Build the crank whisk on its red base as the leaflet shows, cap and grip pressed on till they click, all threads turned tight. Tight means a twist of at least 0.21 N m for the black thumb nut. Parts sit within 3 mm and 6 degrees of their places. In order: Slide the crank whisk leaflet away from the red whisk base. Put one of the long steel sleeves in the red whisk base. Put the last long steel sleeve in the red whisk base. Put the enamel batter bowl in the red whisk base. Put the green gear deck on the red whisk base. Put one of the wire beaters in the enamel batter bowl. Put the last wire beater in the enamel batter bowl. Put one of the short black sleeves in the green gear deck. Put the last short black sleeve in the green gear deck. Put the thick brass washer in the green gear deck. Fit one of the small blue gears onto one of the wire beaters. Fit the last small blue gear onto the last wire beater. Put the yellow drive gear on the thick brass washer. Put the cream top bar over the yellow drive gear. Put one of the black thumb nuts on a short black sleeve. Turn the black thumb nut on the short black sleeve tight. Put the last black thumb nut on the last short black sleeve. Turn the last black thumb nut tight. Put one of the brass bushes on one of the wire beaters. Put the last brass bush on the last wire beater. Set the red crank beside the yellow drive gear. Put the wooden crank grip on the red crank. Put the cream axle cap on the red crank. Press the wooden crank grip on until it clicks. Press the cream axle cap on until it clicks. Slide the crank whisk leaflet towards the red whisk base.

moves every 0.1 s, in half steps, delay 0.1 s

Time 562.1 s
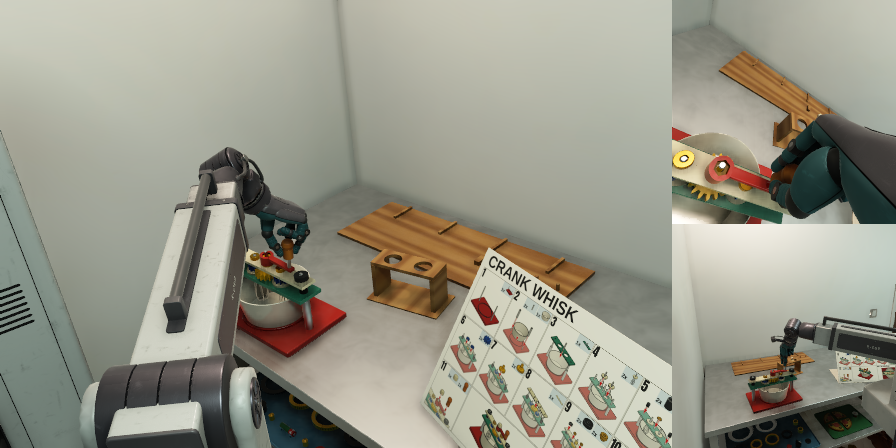C528 R455662538493600500583506555009t514534622i523555621m505562623r492529564l483531556e439613494

hold
hold
hold
R504500498500496500500
R506500499500488500500
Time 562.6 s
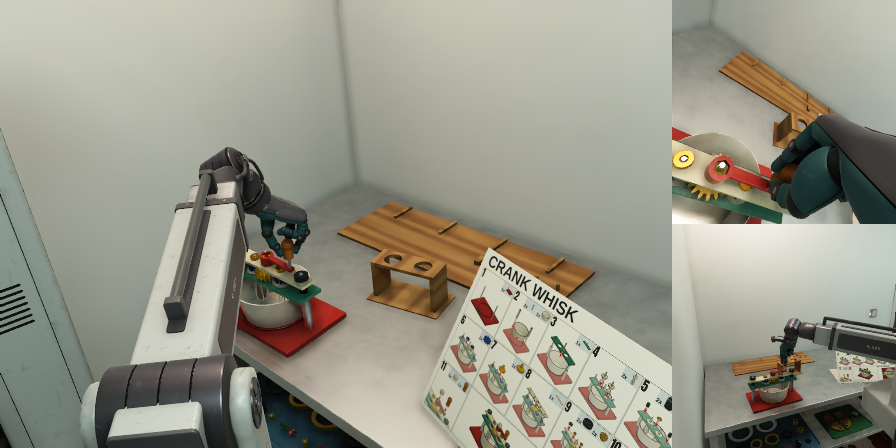C528 R455662537493600500583506555009t514534622i523555621m505562623r492529564l483531556e439613494

R504500501502482501500
hold
R502502501499500502500
R500502500499512502500
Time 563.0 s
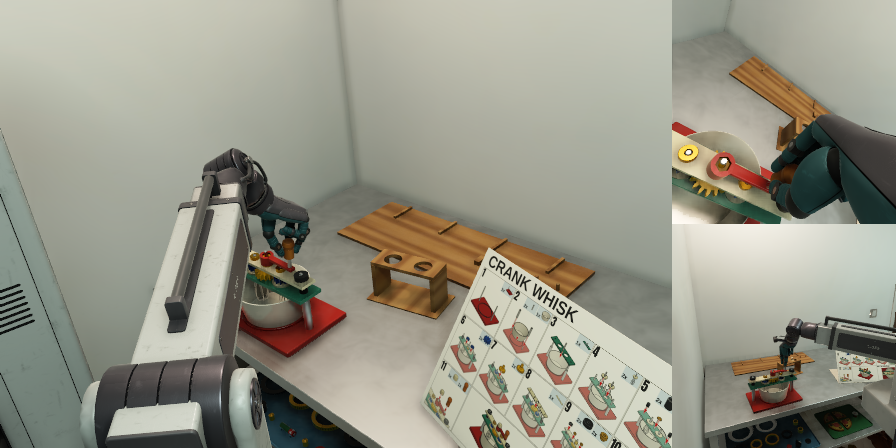C528 R455662538493600500578506562009t514534622i523555621m505562623r492529564l483531556e440613492

R500500500500520500500
R501500498500524500500
R500500497500522500500
R501500496
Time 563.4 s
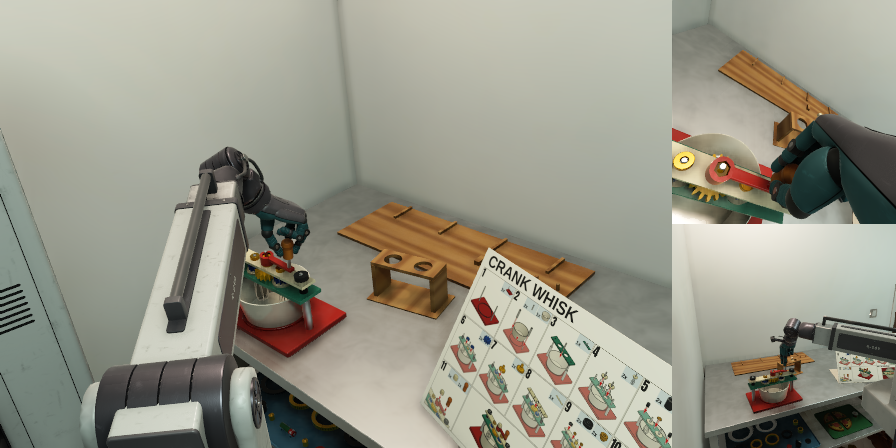C528 R454662538493600500585506552009t513534622i523555621m505562623r492529564l483531556e438613495

R503502497500500500500t501515495
R505502497500488500500
R505500497500480500500
R504500498500476500500
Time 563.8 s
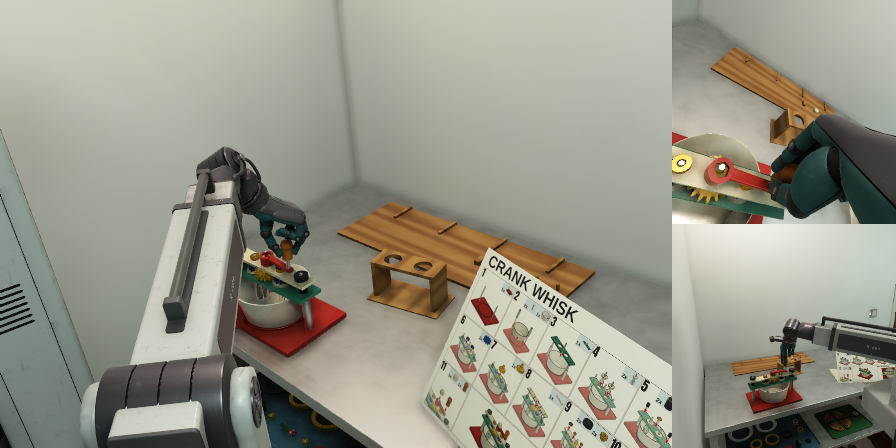C528 R454662537493600500586506551009t514534622i523555621m505562623r492529564l483531556e438613494

R506502499500478500500
hold
R507500501502500501500
R506500502502512501500
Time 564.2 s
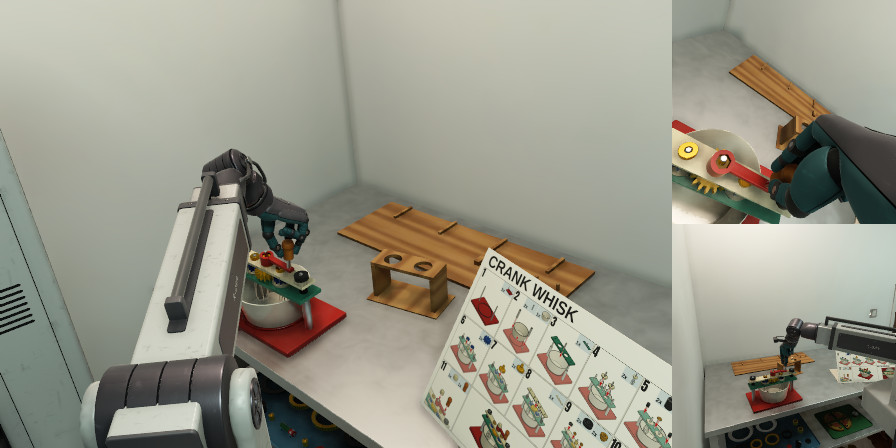C528 R455662537493600499578506562009t515534622i523555621m505562623r492529564l483531556e440613492

R506500502500520500500t498514495m500487494
R503500503500524500500
R503502503500520500500
R500502503500512500500
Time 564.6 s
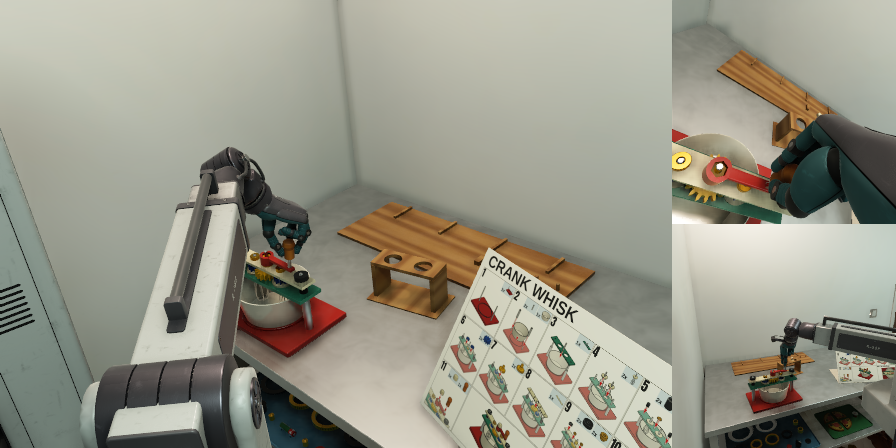C528 R455662538493600500585506552009t514534622i523555621m505562623r492529564l483531556e439613494

R499500502500502500500
R498500499500488500500
R501502496500482500500
R504506495500488500500
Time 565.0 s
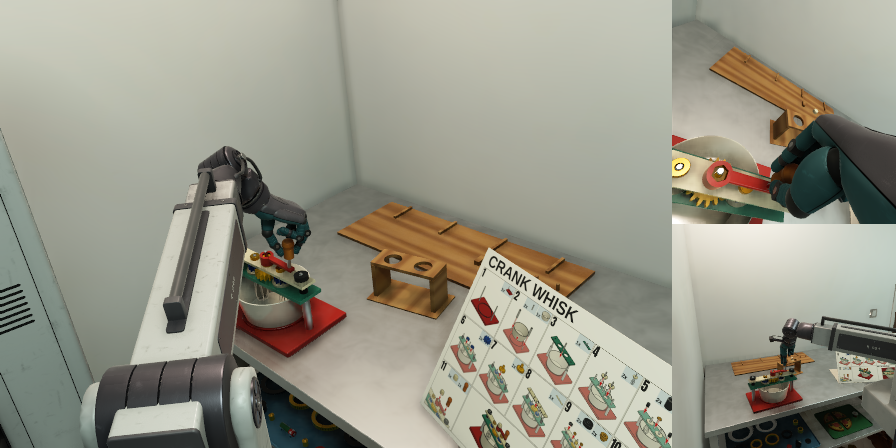C528 R455662538493600500586506551009t513534622i523555621m505562623r492529564l483531556e438613495

R503512497
R503498500
hold
hold
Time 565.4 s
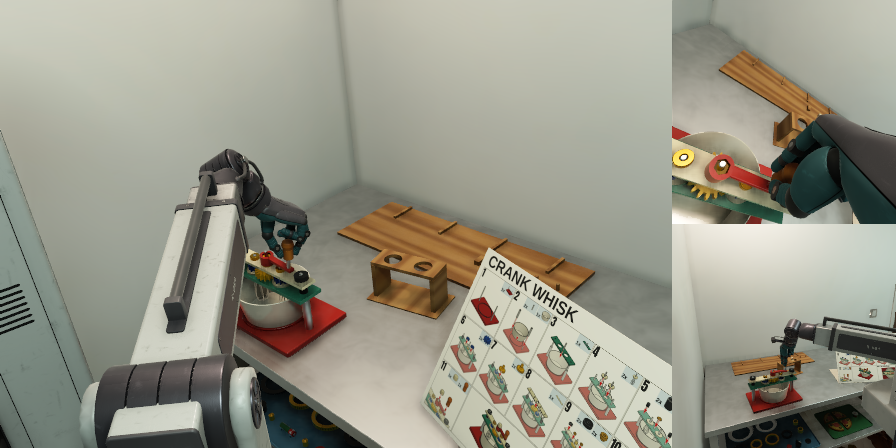C528 R455662537494600500583505555009t514534622i523555621m505562622r492529564l483531556e439613494

hold
hold
hold
R503500500502496501500
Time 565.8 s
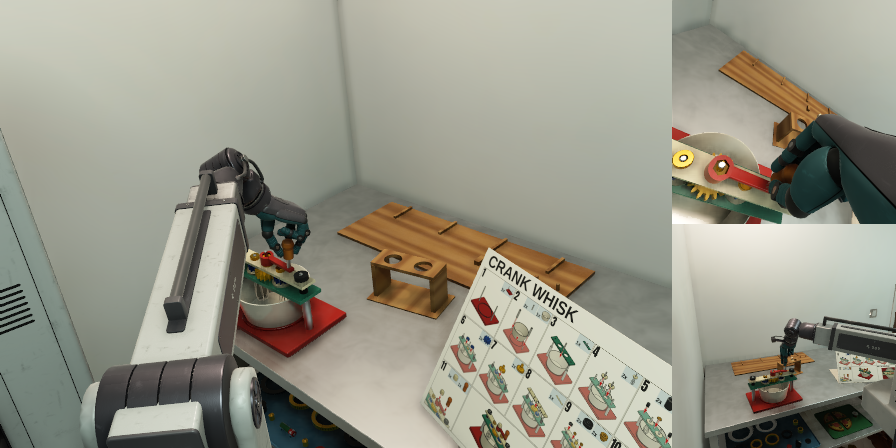C528 R455662537494600500583505555009t514534622i523555621m505562622r492529564l483531556e439613494

R504500501500486503500
R506500502499482502500
R503500503
R500500500500500500500
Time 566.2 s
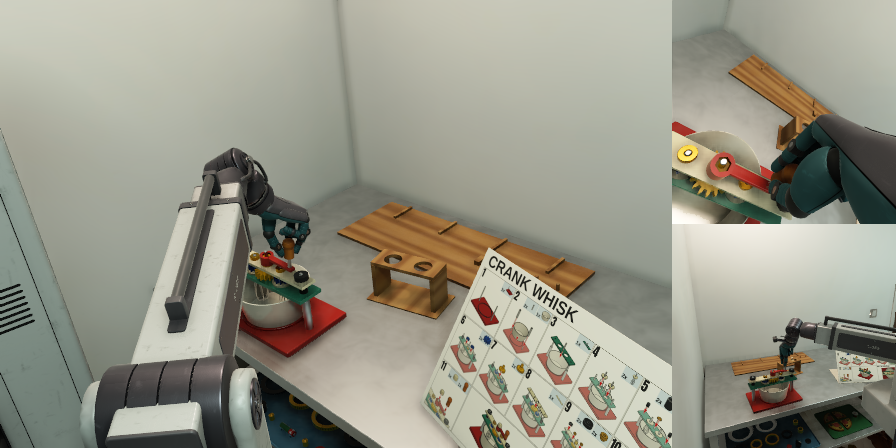C528 R455662538493600499578506562009t514534622i523555621m505562622r492529564l483531556e440613493

R500500500500512500500
R500500500500522500500
R500500500500524500500
R500500497500520500500
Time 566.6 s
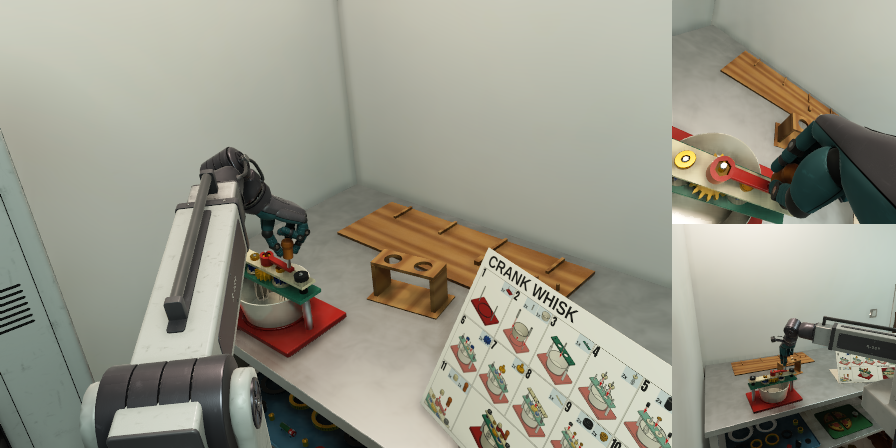C528 R454662538493600500584506554009t514534622i523555621m505562622r492529564l483531556e439613494

R501500496500512500500
R502500494500500500500
R505500494500488500500
R505500497502480501500
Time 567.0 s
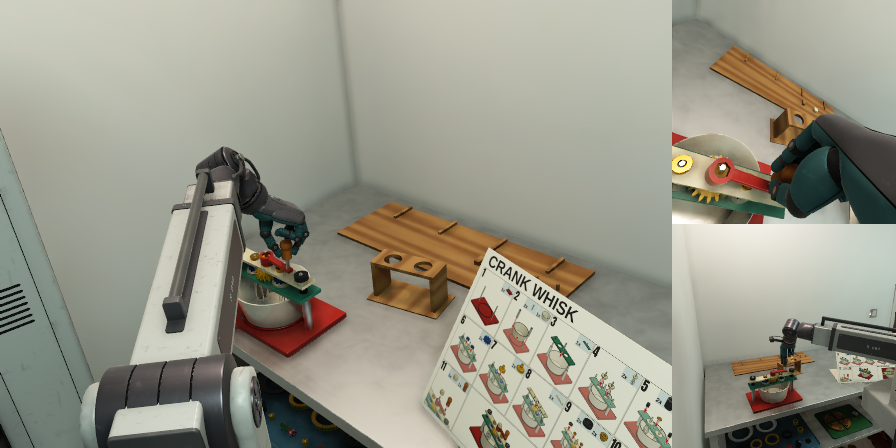C528 R454662537493600500587506549009t514534622i523554621m505562622r492529564l483531556e437613495

R507500498502476501500
R507500498500478500500t499515494
R507500501500488500500
R507500504500500500500
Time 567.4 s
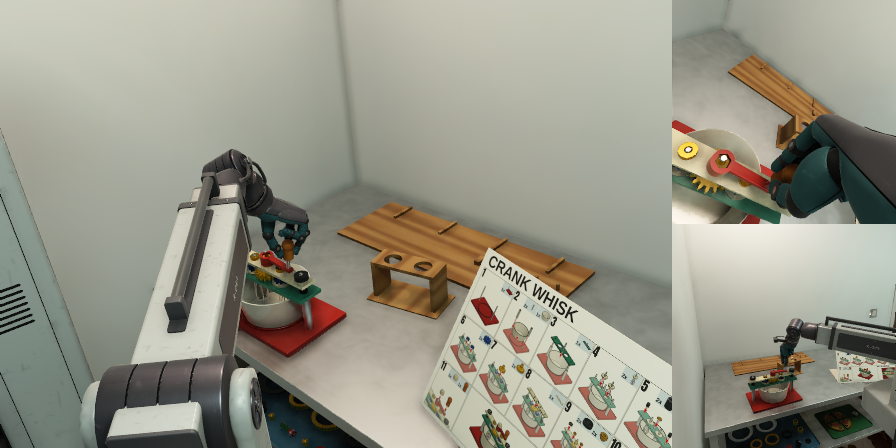C528 R455662537493600499578506562009t514534622i523554621m505562622r492529564l483531556e440613492

R506500502500514500500
R503500503500522500500
R503500503500524500500
R503500503500520500500
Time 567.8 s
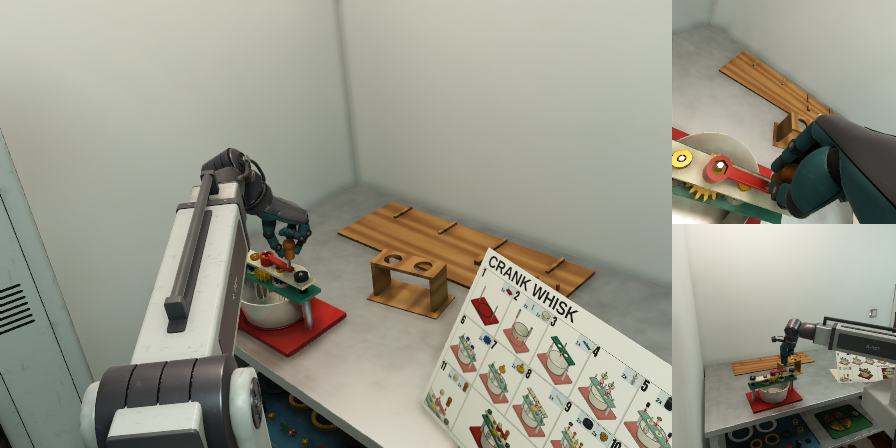C528 R455662537493600500584506554009t514534622i523554621m505562622r492529564l483531556e439613494

R499500504
R496500502500500500500
R500500497500488500500
R502502494502482501500
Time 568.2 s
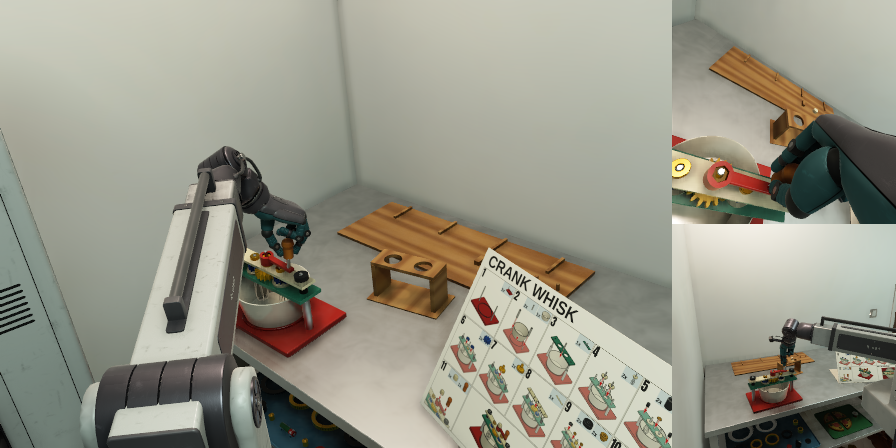C528 R455662538493600500587506549009t514534622i523554621m505562622r492529564l483531556e438613496

R504506495
R503510497
R503498500
hold
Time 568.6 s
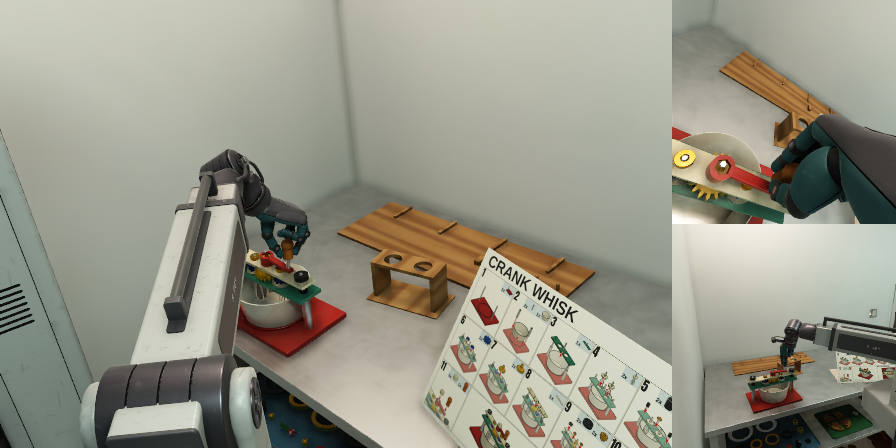C528 R455663537493600500583506555009t514534622i523555621m505562622r492529564l483531556e439614493

hold
hold
hold
hold
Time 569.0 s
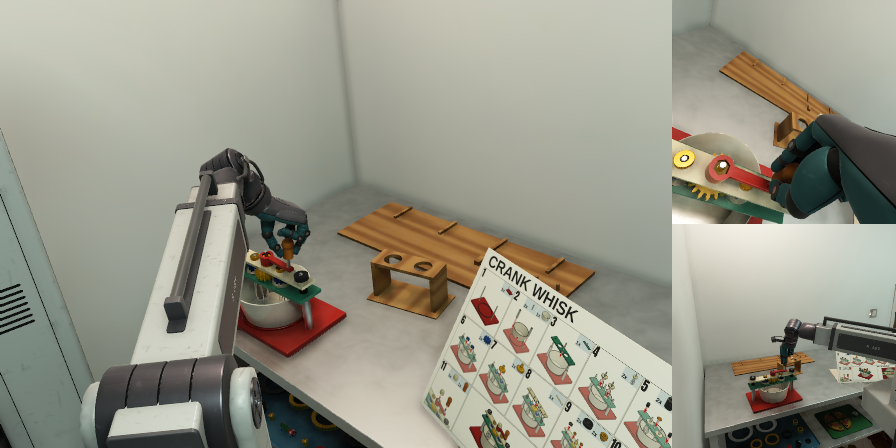C528 R455663537493600501583506555009t514534622i523554621m505562622r492529564l483531556e439613494

R504498498
R504494498
R503494497
R503496497
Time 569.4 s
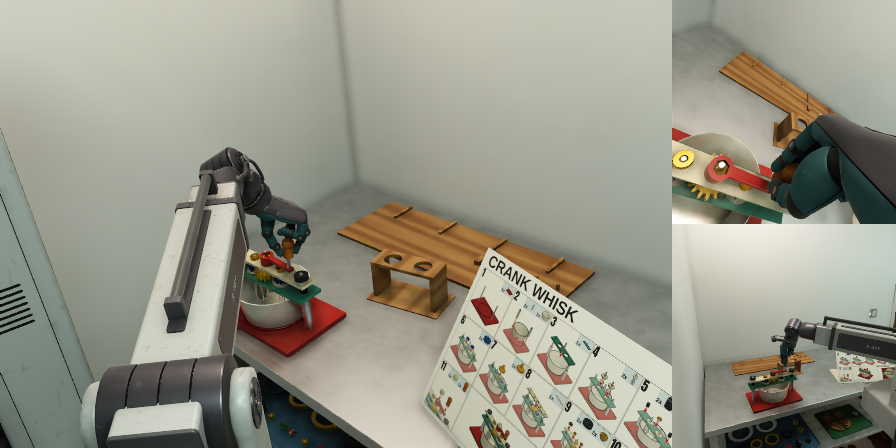C528 R455662537493600501583506555009t514534622i523554621m505562622r492529564l483531556e439613493

R501498498
R501498498
hold
hold
hold
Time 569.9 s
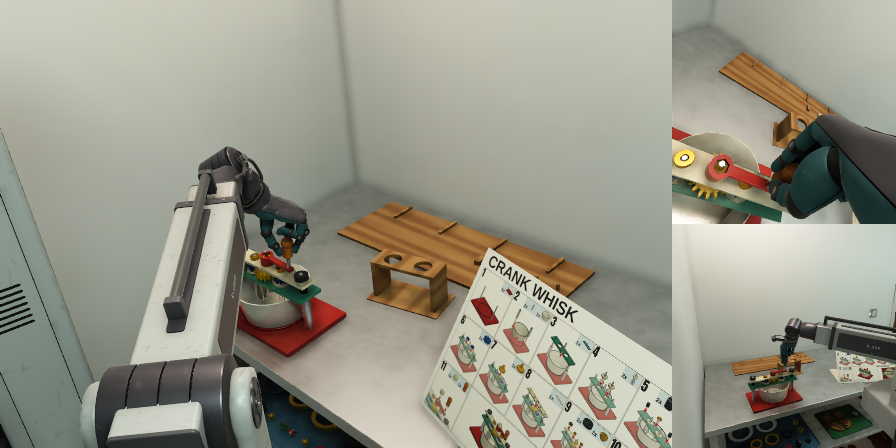C528 R454661537493600501583506555009t514534622i523554621m505562622r492529564l483531556e439613493

R501502498
R501504498
R503506500
R503506500
R503504500
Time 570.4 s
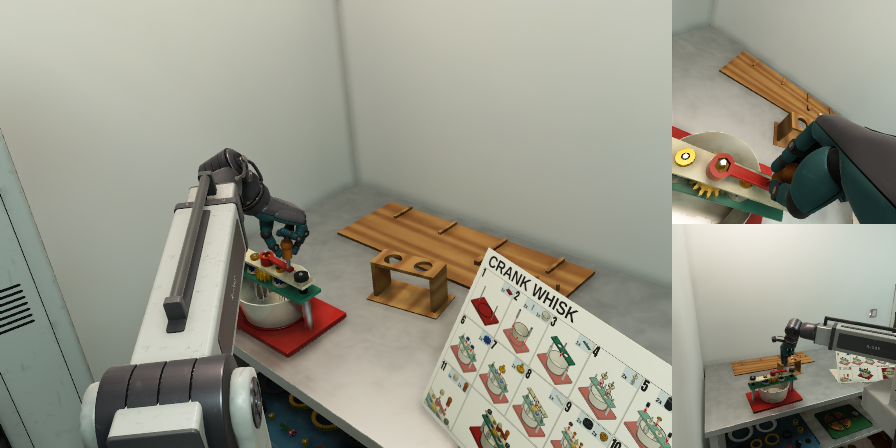C528 R454662537493600501583506555009t514534622i523554621m505562622r492529564l483531556e439613493

R503504500
R503506500
R503508500
R503510500
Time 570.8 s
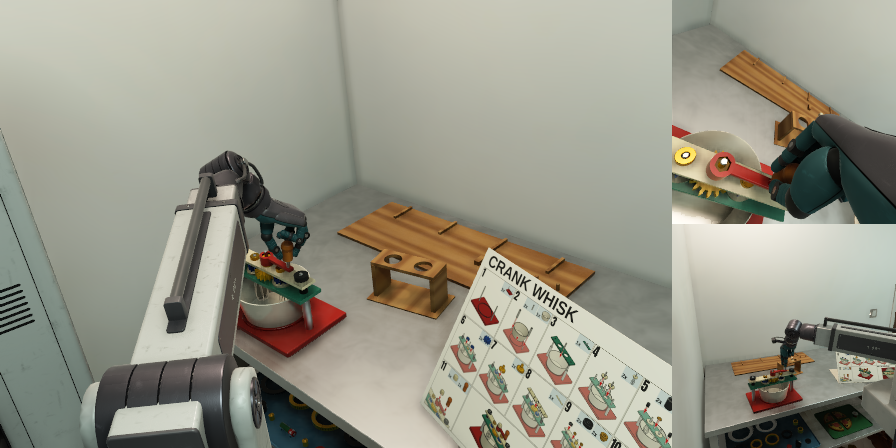C528 R454664537493600501583506555009t514534622i523554621m505562622r492529564l483531556e439614493

R503510500
R503510500
R501510498
R501508498
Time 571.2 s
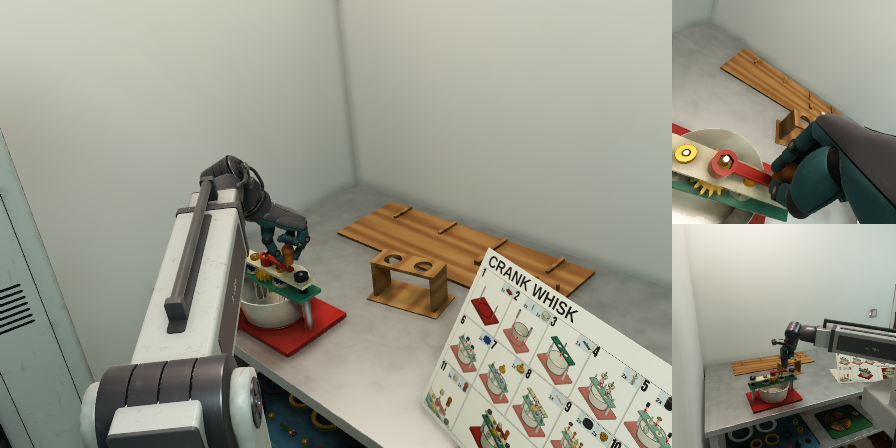C528 R454666537493600500583506555009t514534622i523554621m505562622r492529564l483531556e439616493

R503506500
R503506500499500502500t498515494
R503506500
R503506500
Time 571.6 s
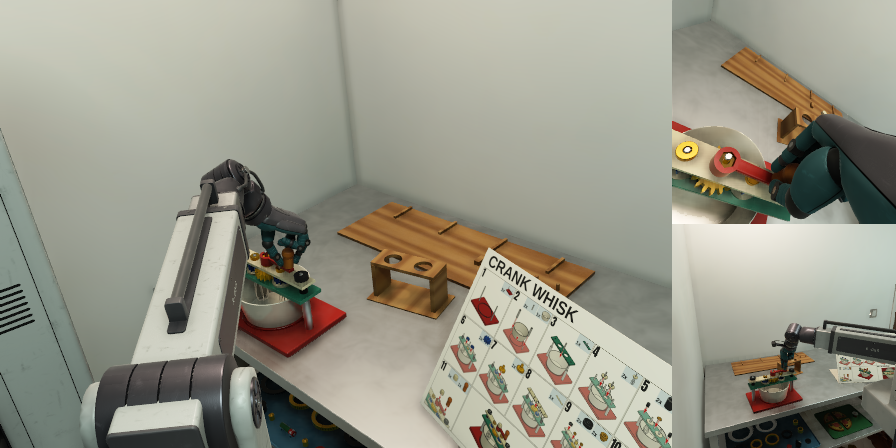C528 R454668537493600500583506555009t514534622i523554621m505562622r492529564l483531556e438617493

hold
Ri499495499m501487495
hold
hold
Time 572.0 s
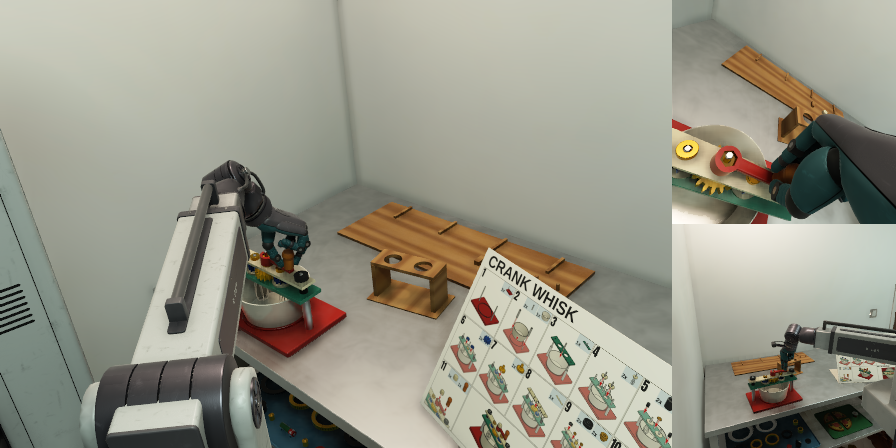C528 R454668537492600500583506555009t514534622i523554621m505562622r492529564l483531556e439618493

Rt499508498i500499500m500493498r500500499
Rt501500500i500502501m499500500r500500499l500500499
Rr499500500l499500500
R503502500t501500500i500503501m499501500r499500500l500500501
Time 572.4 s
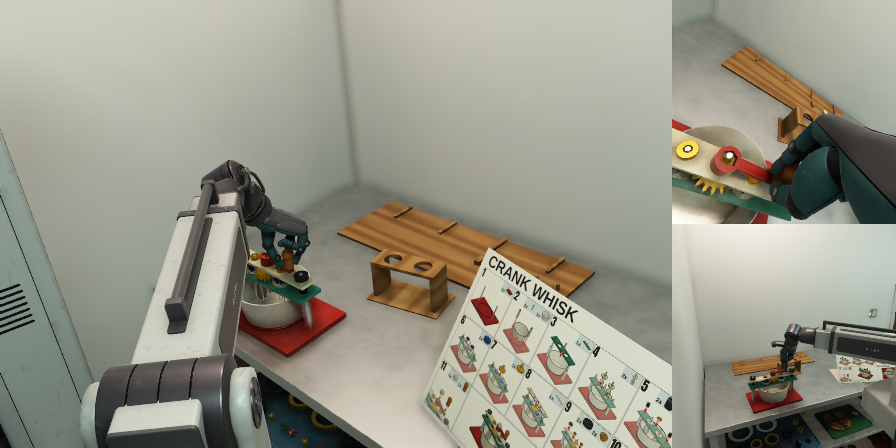C528 R454668537493600500583506555009t513533622i523552620m506563623r492529564l483531556e439618493

Rt501500500r500500501l500500501
Rt500499499i500502500m500501499r501500500
Rt500495499i500505501m499505499r501500500l501500501
Rt501491499i500513501m500510499r500500505l500500505
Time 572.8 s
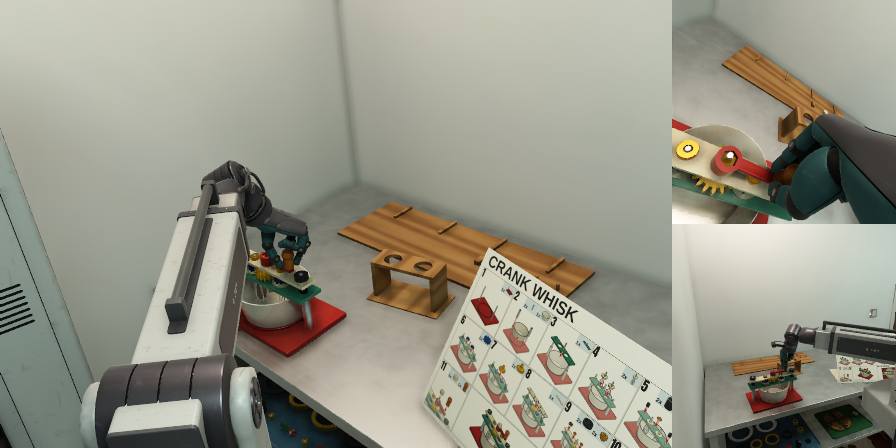C528 R454668537492600500583506555013t514532622i523555621m505564623r492529564l482531556e439618493

Rt501491500i501516501m501511500r499501510l500500509
Ri501513501m501507501l500501510
Rm501502501r499501506l500500505
Rm500499500r499501503l500501502
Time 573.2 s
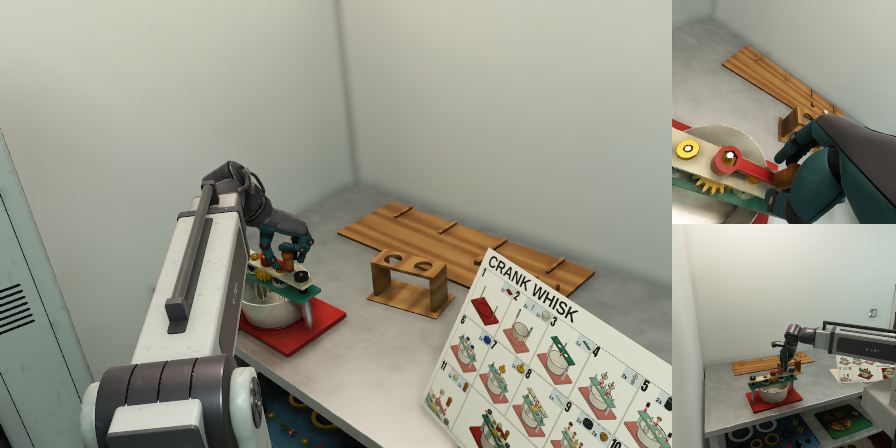C528 R454669537492600500583506555034t514523622i523570623m506575622r492530573l482531564e439618493

R503488500t501500500m500497500r500501503l500501502
R503468500m500498500r500501503
R503452500l500501502
R503448500l500500504
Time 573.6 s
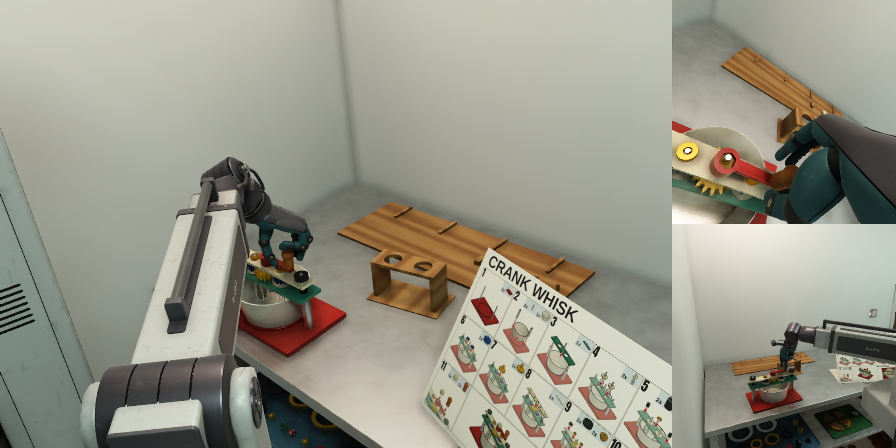C528 R454666537492600500583506555035t515522622i524572623m506573623r492531577l482532567e439616493

R503460500
hold
R503496500
hold
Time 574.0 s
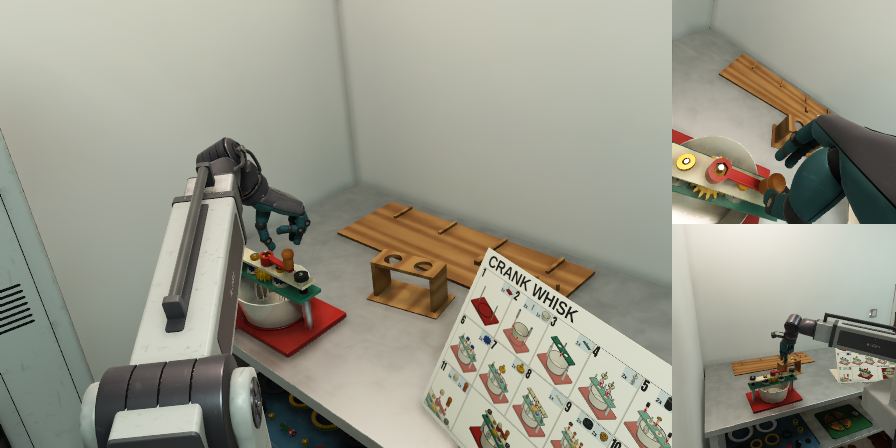C528 R454658537492600500583506555035t515522622i524572623m506573623r492531578l482532570e439609494

hold
Rt500499501i500502500m500499500
Rt500493502i499510500m500492497
Rt500481502i496521498m499479488
Rt500473500i494526496m499471475
Rt500474499i494522496m500472468
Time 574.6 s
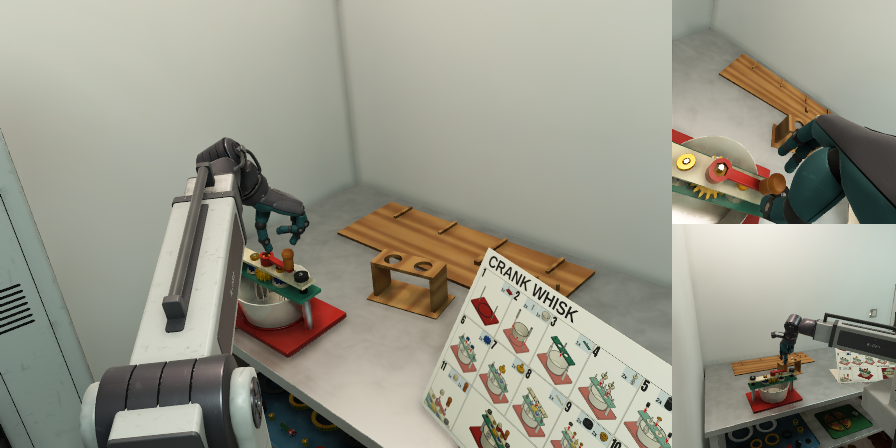C528 R454658537492600500583506555046t515511624i522586623m505559617r492531578l482532570e439609494

Ri495513497
Rm501493488
Rt500498499m501498495
hold
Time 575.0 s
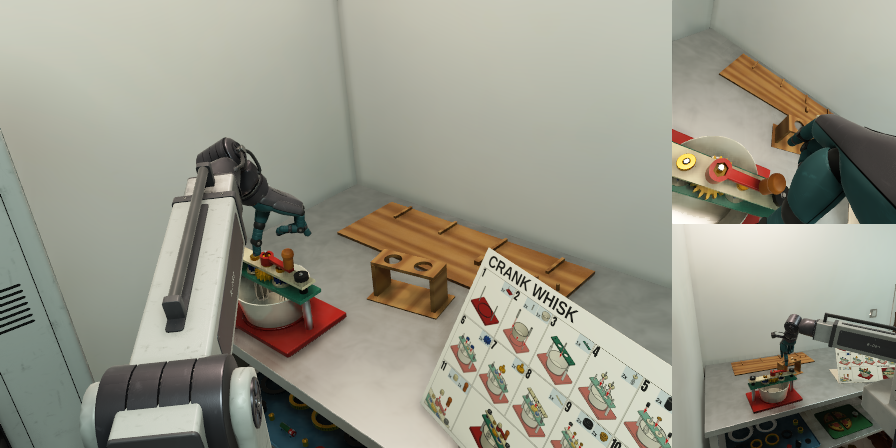C528 R454658537492600500583506555065t515490623i516604618m506537589r492531578l482532570e439609494

R504488498t500504500i500497501
R506470499t500507500i500494502
R524468509t500510500i500491503
R554482526501500498500t500511500i500490503
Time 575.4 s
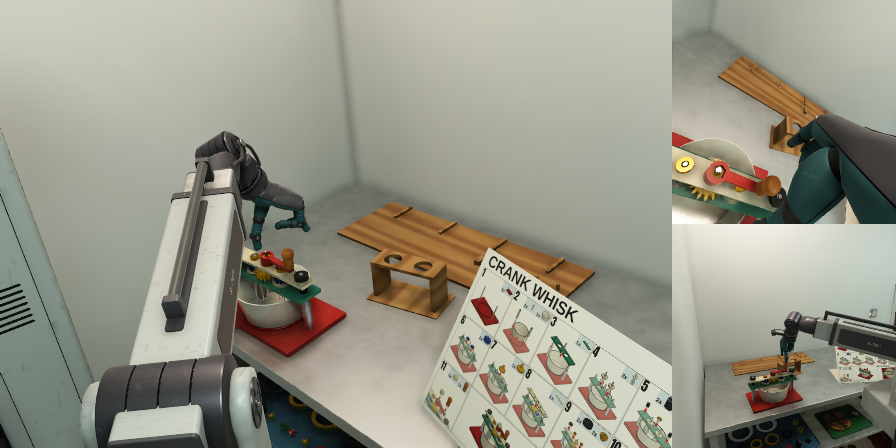C528 R455654537492600500583506555058t515495622i516600620m506536587r492531578l482532570e439607494

R579498539500500497500t500511500i500490502
R592510545t500511500i500490502
R600516546t500510500i500489501
R604518544501500498500t500508500i500491501
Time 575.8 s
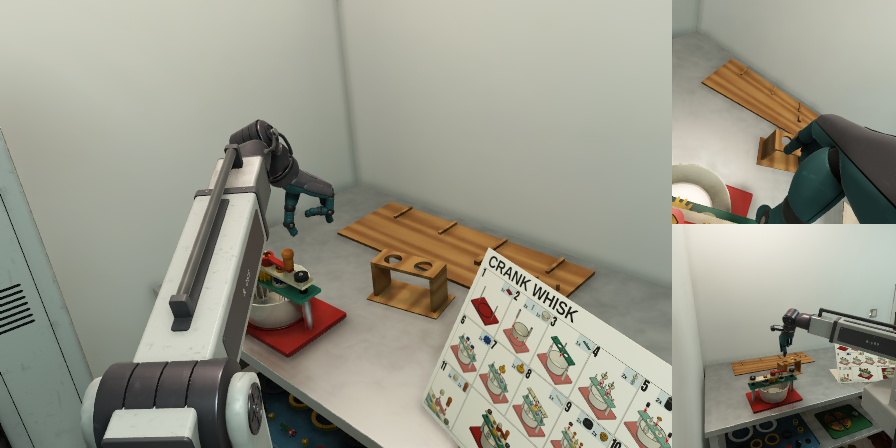C528 R471654546493600499583506555039t515508622i516587623m506536587r492531578l482532570e450606501

R602522540501500496500t500506500i499492500
R603526538t500504500i499494500
R603528535t500505500
R604532531503500497500t500506500i500496500
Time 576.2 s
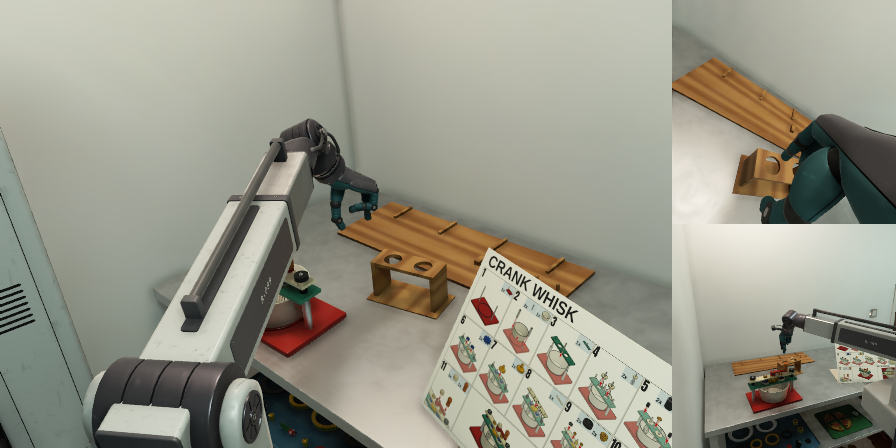C528 R492659555495600499583505555027t515515622i515578623m506536587r492531578l482532570e467609511

R604534528t500498499i500495500m500500499
R603536525t500503499i501489499m500499497r500499497l501500498
R603540523500500497500t500498500i500499500m499500500r500500499l500501500
R603542520t500501500m500500501
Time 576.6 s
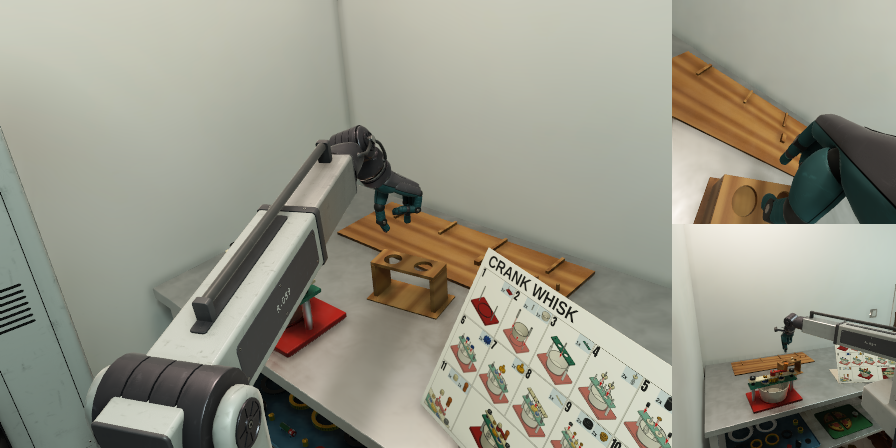C528 R514666561496600500583504555020t515518622i515570623m506536585r492531578l482532569e485616518

R601544516501500496500t500502500r500500501l500500502
R602546511i500499500l500500501
R600550510t501509498i501491499m500499497r500499497l501499499
R600550507t500501500i500501500m499500500r500500499l501500500
